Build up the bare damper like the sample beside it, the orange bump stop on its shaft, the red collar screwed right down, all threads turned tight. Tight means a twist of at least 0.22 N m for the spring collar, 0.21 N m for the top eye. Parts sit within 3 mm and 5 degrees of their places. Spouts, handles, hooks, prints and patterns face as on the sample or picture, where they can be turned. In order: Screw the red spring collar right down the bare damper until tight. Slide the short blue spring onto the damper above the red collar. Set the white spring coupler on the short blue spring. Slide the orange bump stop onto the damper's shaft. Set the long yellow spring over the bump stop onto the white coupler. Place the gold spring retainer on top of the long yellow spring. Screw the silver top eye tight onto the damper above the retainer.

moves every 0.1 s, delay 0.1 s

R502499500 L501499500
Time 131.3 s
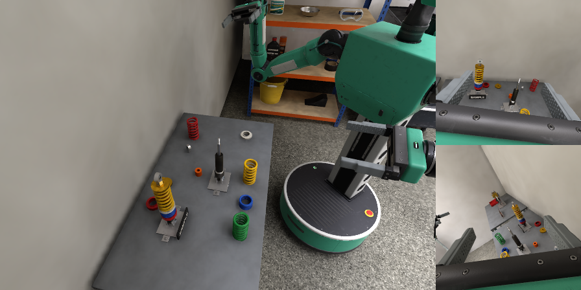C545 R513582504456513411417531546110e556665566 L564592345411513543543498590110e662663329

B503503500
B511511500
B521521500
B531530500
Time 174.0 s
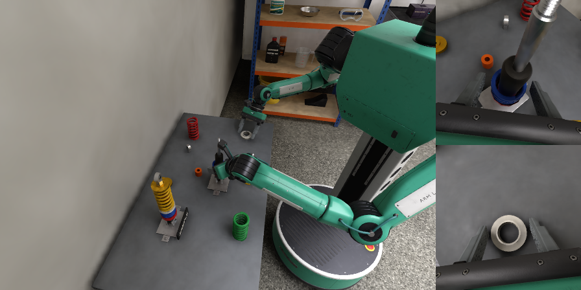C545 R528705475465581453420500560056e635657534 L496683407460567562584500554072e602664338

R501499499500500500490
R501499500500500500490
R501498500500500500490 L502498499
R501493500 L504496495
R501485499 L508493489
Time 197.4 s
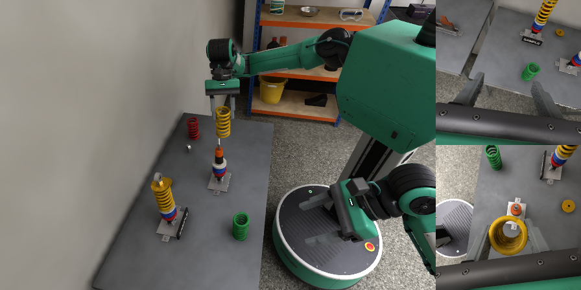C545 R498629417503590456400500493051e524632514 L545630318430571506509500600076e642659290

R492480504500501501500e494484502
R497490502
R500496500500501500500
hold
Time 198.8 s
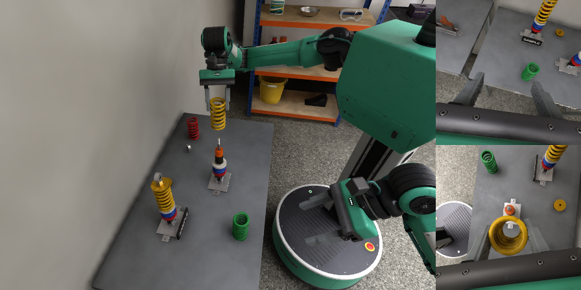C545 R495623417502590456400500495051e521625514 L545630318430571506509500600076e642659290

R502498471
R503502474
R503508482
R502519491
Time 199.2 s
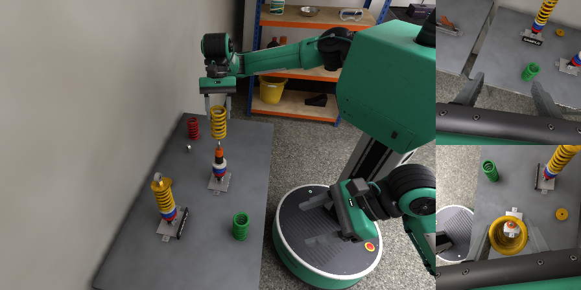C545 R496624406502590457400500495051e516627504 L545630318430571506509500600076e642659290

R502529498499500500500
R501536501
R501540500
R502541500
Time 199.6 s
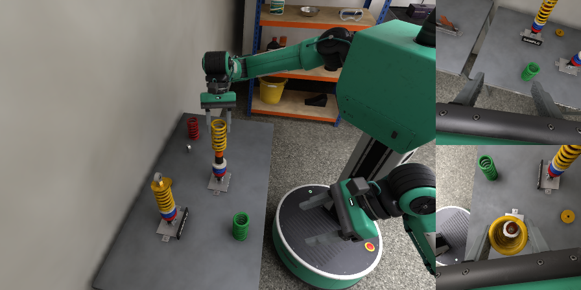C545 R496638405502590456400500495051e519632506 L545630318430571506509500600076e642659290

R502539500
R501530501
R501523501
R502514501
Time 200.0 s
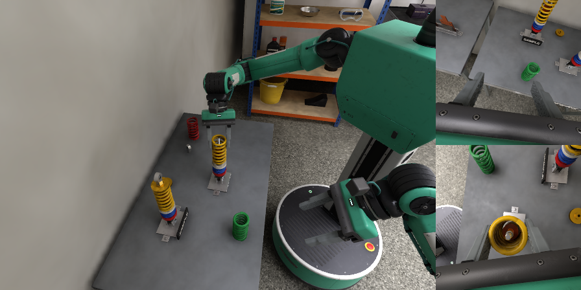C545 R496655405502590456400500495051e524638510 L545630318430571506509500600076e642659290

R502508500
hold
R501503500
hold
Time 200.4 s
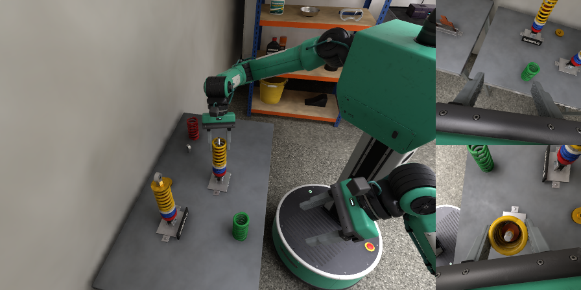C545 R496657405502590456400500495051e526639511 L545630318430571506509500600076e642659290

hold
R501504500500500500521
hold
hold
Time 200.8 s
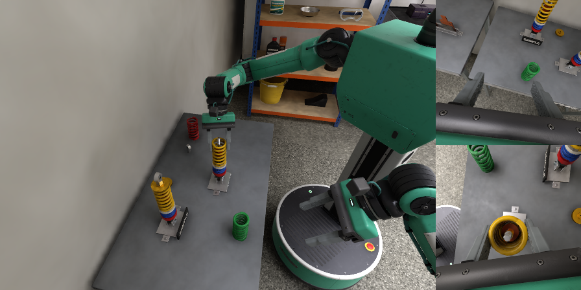C545 R496658405502590456400500495061e526639511 L545630318430571506509500600076e642659290

R501499499500500501500
R502497500
R502494504
R501489510
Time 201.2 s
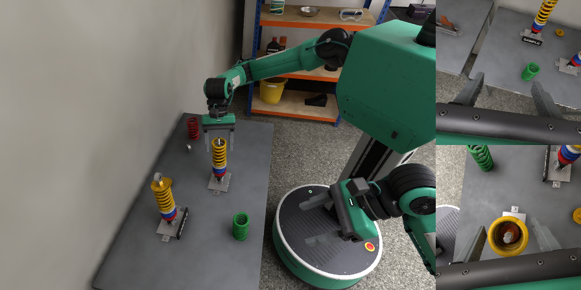C545 R496658405502590456400500495072e526639511 L545630318430571506509500600076e642659290

R501481518
R501475523501500500504e502487514
R500474519501501500500
R499479511500502500500
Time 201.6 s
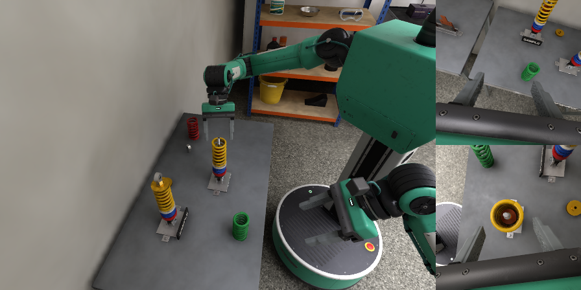C545 R495649413502590456400500496076e527634517 L545630318430571506509500600076e642659290

R492485504500503500500
R482488498500505500500
R468490494500508500500
R457492492500510500500
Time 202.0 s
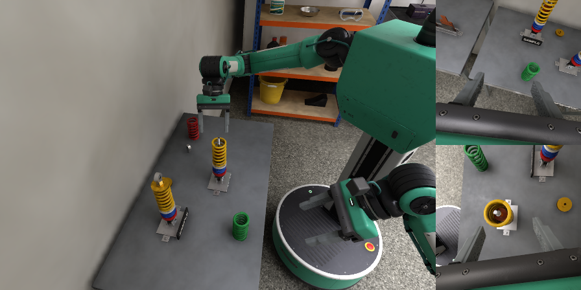C545 R489643414499590456400500502076e525632516 L545630318430571506509500600076e642659290

R451494491500511500500
R449499491500512501500
R452509492500513501500
R458520493500514501500
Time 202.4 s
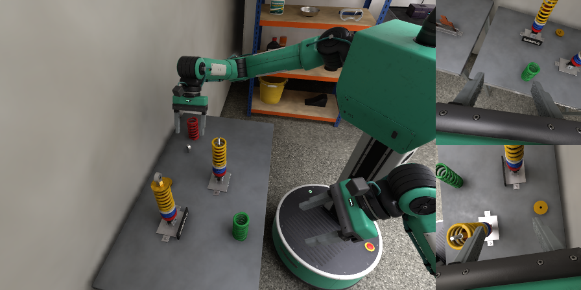C545 R468643410492590457402500519076e519632506 L545630318430571506509500600076e642659290

R464532494500514501500
R471542496500514501500
R478547497500513501500e506521488
R482550497500512501500
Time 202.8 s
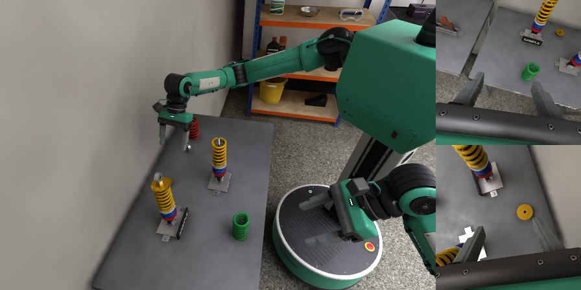C545 R453658407483590460408500539076e518635499 L545630318430571506509500600076e642659290

R484551497500511501500
R486550498500511501500
R488545498500510500500
R489539499500509500500
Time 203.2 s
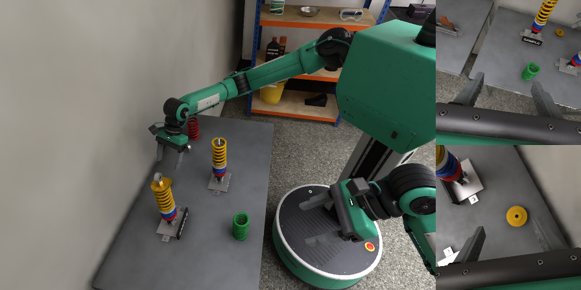C545 R446680406477590463415500553076e521644495 L545630318430571506509500600076e642659290

R492528499500507501500
R496516500500504501500
R499506500
hold
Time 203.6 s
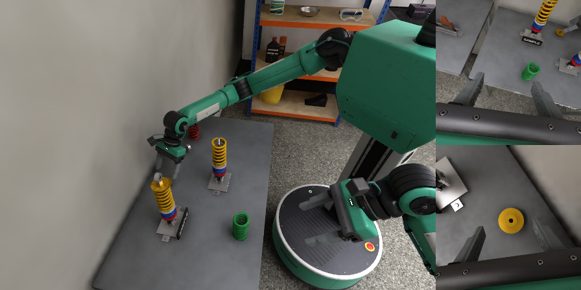C545 R442691406474590465420500560076e522648491 L545630318430571506509500600076e642659290

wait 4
R500498500
hold
hold
hold
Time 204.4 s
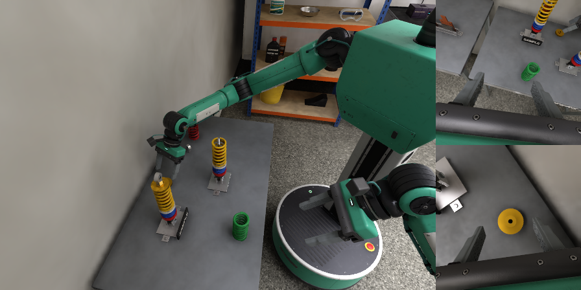C545 R442691406474590465420500560076e522648491 L545630318430571506509500600076e642659290

R501503499
R499508499
R497515497
R496520496499501500500
R496520495
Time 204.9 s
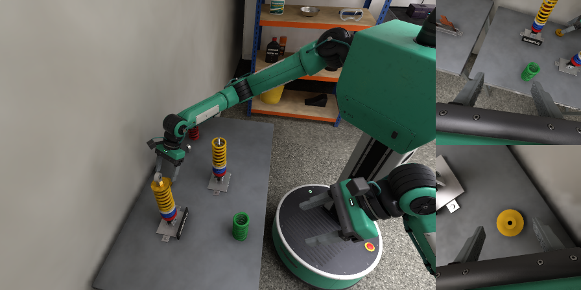C545 R441695405474590465420500560076e523649489 L545630318430571506509500600076e642659290

R497518495
R498513496
R499509497
R499504499
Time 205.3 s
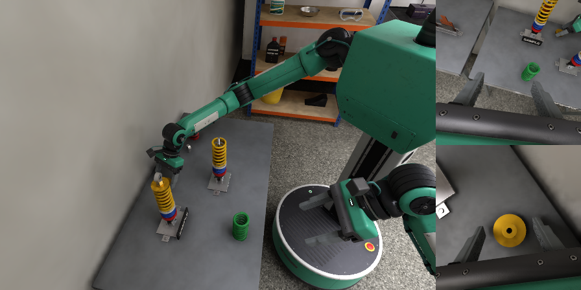C545 R439703403474590465421500561076e523651485 L545630318430571506509500600076e642659290

hold
R501498500
R501498500500500500460
R501499500500500500460
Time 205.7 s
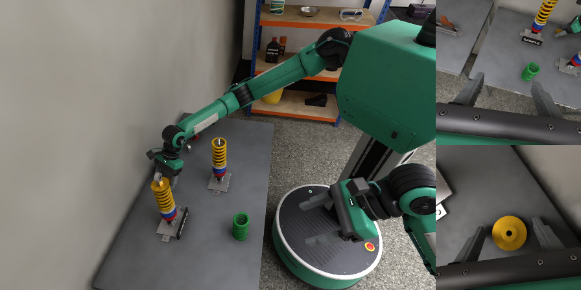C545 R439705403473590465421500561076e523651484 L545630318430571506509500600076e642659290

R501499500500500500460
R501499500500500501460
R501498500500500501490
R501493500500500500490
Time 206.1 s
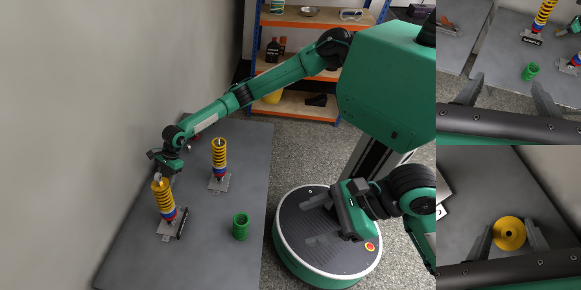C545 R439705403473590465421500561052e523651484 L545630318430571506509500600076e642659290

R502486500500499500490
R505475501500498500500
R511466503500496500500e498494509
R520460504500493500500
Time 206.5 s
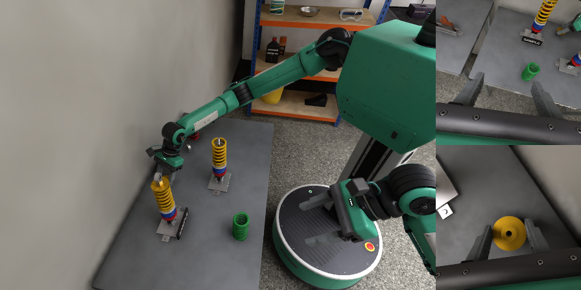C545 R440699403474590465420500560052e522650486 L545630318430571506509500600076e642659290

R527459506500490500500
R531457507500488500500
R532458507500488499500
R532457507501488499500
